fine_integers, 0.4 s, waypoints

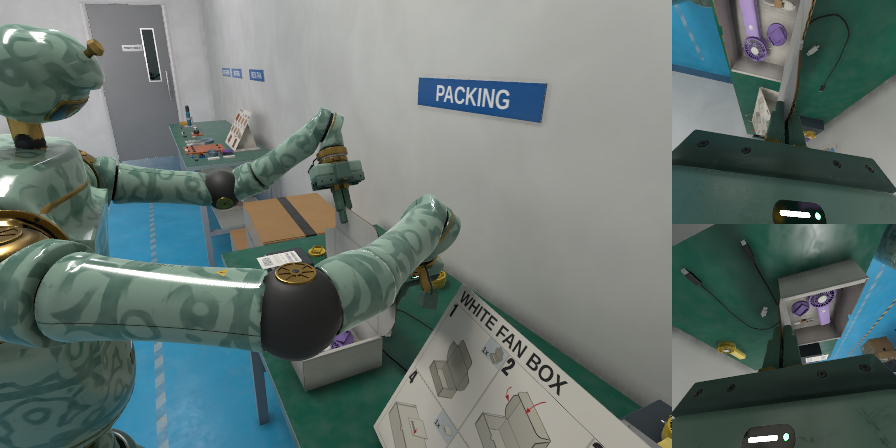R 616 -160 188, 1 47 -88, -100 1 0, 2. L 617 40 283, 0 -50 -87, 100 -1 0, 2. Base. Camera 259 -729 605, 37 85 -37, 91 -41 -2
61573,-16037,18776,-19322,19558,4826,200,61712,3992,28270,19349,19257,-5152,201,0,0,0

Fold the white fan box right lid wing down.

61564,-16064,18819,-19319,19581,4853,0,60102,3986,27813,18714,16852,-1494,0,-13,-1,-1
